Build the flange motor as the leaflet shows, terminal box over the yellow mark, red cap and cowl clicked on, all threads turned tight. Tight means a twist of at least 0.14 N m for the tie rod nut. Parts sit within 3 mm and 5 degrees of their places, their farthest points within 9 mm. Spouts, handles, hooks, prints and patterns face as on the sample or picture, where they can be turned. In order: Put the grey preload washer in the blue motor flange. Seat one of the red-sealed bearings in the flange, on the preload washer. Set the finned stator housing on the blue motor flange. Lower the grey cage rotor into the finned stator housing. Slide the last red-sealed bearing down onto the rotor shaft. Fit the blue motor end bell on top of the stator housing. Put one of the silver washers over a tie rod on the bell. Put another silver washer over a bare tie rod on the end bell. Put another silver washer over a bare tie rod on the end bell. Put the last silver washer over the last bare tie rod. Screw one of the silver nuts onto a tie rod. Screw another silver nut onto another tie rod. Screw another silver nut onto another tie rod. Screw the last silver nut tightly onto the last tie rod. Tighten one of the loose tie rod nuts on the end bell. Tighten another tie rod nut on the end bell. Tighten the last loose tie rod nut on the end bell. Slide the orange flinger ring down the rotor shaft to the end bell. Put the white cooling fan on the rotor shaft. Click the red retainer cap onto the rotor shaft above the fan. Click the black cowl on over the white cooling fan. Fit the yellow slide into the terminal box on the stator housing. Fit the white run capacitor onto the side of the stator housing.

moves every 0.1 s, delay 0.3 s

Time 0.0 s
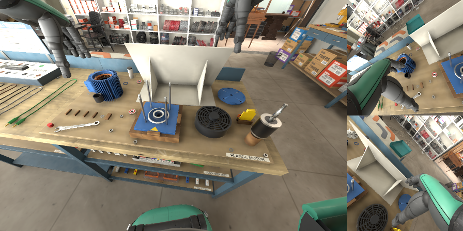C547 R535526346500600500487500599096t515488623i521606624m504606625r487607622l472604602e603521285 L434535329500600501514500401096t515512623i521394624m504394625r487393622l472396602e380528256 E493539

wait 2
R498500499500499501500
R495501498499498503500
R491502498499498506500
R488503497498497508500e504501497
R485503495497496511500e506500495
R482502493496496513500e506500494 L500499499e500499500
R479503491495495516500e506502494 Le500502501
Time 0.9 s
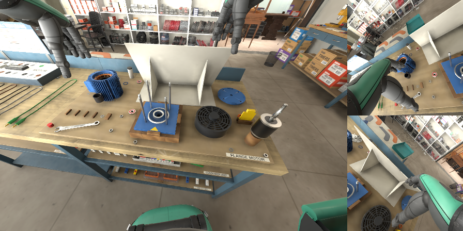C547 R532527345494600499484500599096t515488623i521606624m504606625r487607622l472604602e603522285 L434535329500600500514500401096t515512623i521394624m504394625r487393622l472396602e380528256 E493539

R476500489495495518500e507503493
R474496487494496521500e508503493
R472494485492496524500e509503492
R473490484489497528500e510504490
R474484484488498530500e510504490
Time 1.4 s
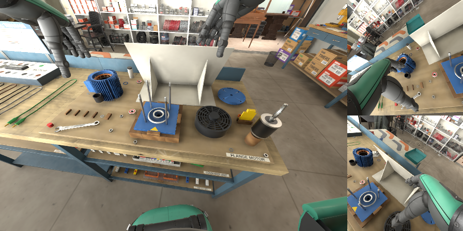C547 R520527340468594489475503597096t515488623i521606624m504606625r487607622l472604602e606522282 L434535329500600500514500401096t515512623i521394624m504394625r487393622l472396602e380528256 E493539

R476479486486500533500e510505489
R480472488484502535500e511505488
R486466492481504537500e511505487
R494460498479506539500e510505486 Le500499500
R503457506478509541500e511506486
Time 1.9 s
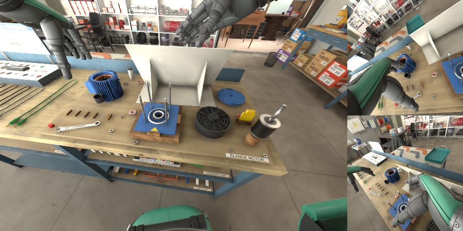C547 R505519332426561470469509595096t515488623i521606624m504606625r487607622l472604602e611525278 L434536329500600500514500401096t515512623i521394624m504394625r487393622l472396602e379528256 E493539

R513457514475512543500e511507484
R525459523472514544500e510506483 Le501504503
R535463530467515546500e509506485
R541469535459514549500e507505488
R539476533453509551500
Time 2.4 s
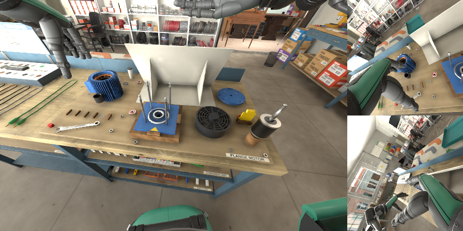C547 R505494335405484475472526592096t515488623i521606624m504606625r487607622l472604602e616527271 L434535329500600500514500401096t515512623i521394624m504394625r487393622l472396602e379528256 E493539

R531485525453502550500
R521494518456497547500
R515501514459495546500
R512506512461494545500e498499504
R510513510462494545500e498497503 Le499498498
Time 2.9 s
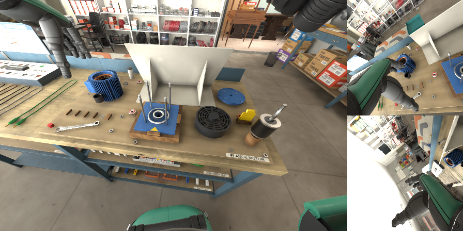C547 R525479353452419533447557563096t515488623i521606624m504606625r487607622l472604602e619528265 L434535329500600501514500401096t515512623i521394624m504394625r487393622l472396602e380528256 E493539

R508516507463495545500e498497504
R506523505463496545500e498498503 Le499501500
R506526503463497545500e499498502
R510528500463501546500e499498500
R519527497462507548500e501497497
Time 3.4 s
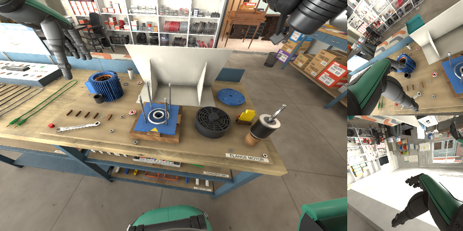C547 R533487360507446584406523523096t515488623i521606624m504606625r487607622l472604602e618528267 L434535329500600501514500401096t515512623i521394624m504394625r487393622l472396602e379528256 E493539

R531525493463513546500
R539522489466516539500
R541519484470517532500
R537517479472516526500
R531516473473514523500
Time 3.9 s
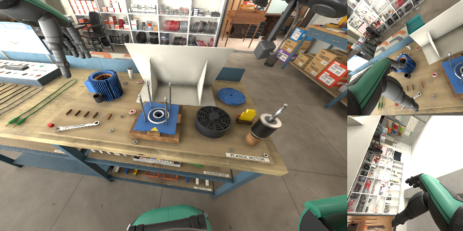C547 R544503359531527591416462540096t515488623i521606624m504606625r487607622l472604602e618527266 L434535329500600501514500401096t515512623i521394624m504394625r487393622l472396602e380527256 E493539

R525514469474512521500
R520513466476510519500
R516511464477508516500
R512509464478507514500
R509507465480506512500
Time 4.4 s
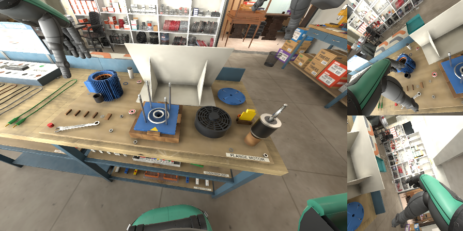C547 R561514345526579556450461578096t515488623i521606624m504606625r487607622l472604602e622527258 L434535329500600500514500401096t515512623i521394624m504394625r487393622l472396602e379527256 E493539

R507505466482505510500
R506503467484503509500
R505502470486502508500
R504502474488502506500
R503501478490501504500
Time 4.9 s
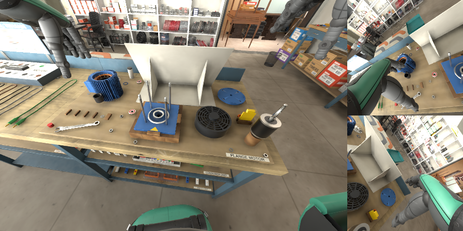C547 R566519324510597522467483593096t515488623i521606624m504606625r487607622l472604602e623528252 L434535329500600500514500401096t515512623i521394624m504394625r487393622l472396602e379527256 E493539

R502500482491500503500
R501500486493500503500
R501499490496500502500
R501499495
R500500498499500500500
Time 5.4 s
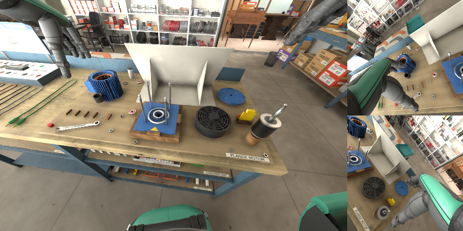C547 R568520312501600503470498595096t515488623i521606624m504606625r487607622l472604602e624529249 L434535329500600500514500401096t515512623i521394624m504394625r487393622l472396602e379527256 E493539

R500500500
hold
hold
E503502
E515508
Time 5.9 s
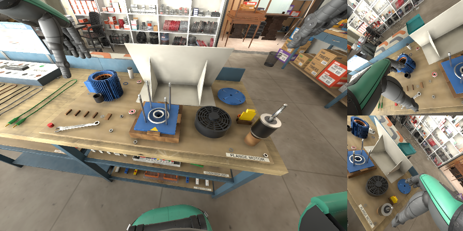C547 R568520309500600500470500595096t515488623i521606624m504606625r487607622l472604602e624530248 L434535329500600501514500401096t515512623i521394624m504394625r487393622l472396602e379527256 E493539

E529515
E533517
hold
hold
hold
hold
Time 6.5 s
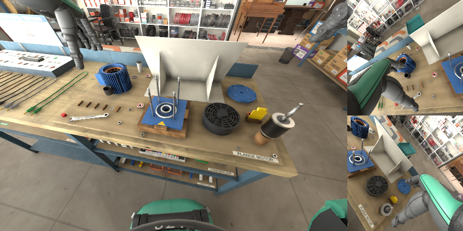C550 R574519304500600500478500598096t515488623i521606624m504606625r487607622l472604602e625529238 L443534334500600500505500400096t515512623i521394624m504394625r487393622l472396602e382526266 E498542

hold
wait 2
B501501497
B503507485
B506515467
B510523450
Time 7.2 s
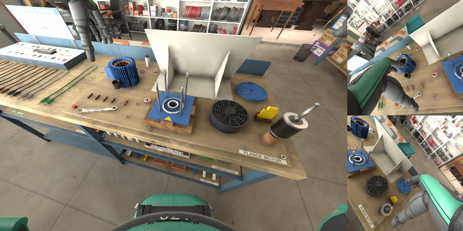C551 R577519301500600500482500598096t515488623i521606624m504606625r487607622l472604602e626528233 L447534337500600500501500400096t515512623i521394624m504394625r487393622l472396602e384526272 E500543

B513527441
B513528439
B512524444
B509519456
B505511475
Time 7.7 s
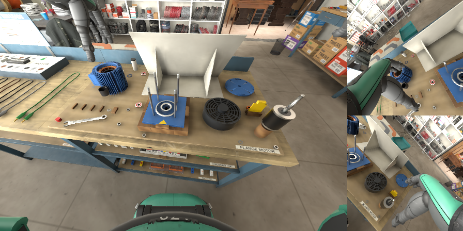C551 R577519301500600500482500598096t515488623i521606624m504606625r487607622l472604602e627528235 L448534337500600501501501400096t515512623i521394624m504394625r487393622l472396602e384526269 E500543

hold
hold
hold
hold
hold
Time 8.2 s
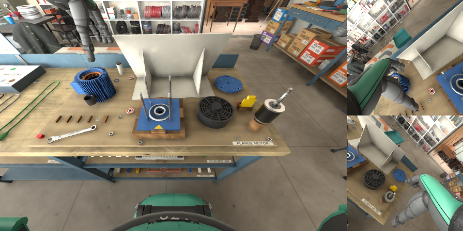C551 R577519301500600500482500598096t515488623i521606624m504606625r487607622l472604602e626528232 L448534337500600500501500400096t515512623i521394624m504394625r487393622l472396602e384526272 E500543

hold
hold
hold
L502497503t500498501i500502501m500503500r500503500l500502501
L503493508499499499500t500492501i500508501m500508500r500509500l500506503
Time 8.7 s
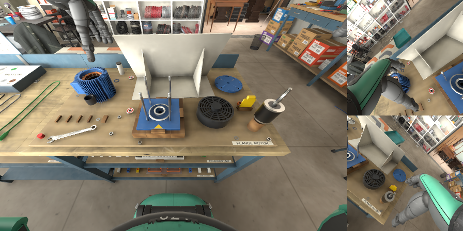C551 R577519301500600500482500598096t515488623i521606624m504606625r487607622l472604602e626528232 L448534337500600500501500400096t515512623i521394624m504394625r487393622l472396602e384526271 E500543

L506488516498497498500t500489501i500511501m500512500r500512500l500508504
L510484523498496497500t500488500i500512500m500512500r500512500
L514480532498495496500t500488500i500511500m500512500r500512500l500505502
L517477539497495495500t500487500i500511500m500512500r500512500l501507503
L518479544497494495500t500486500i500512500m500512500r500512500l501512503
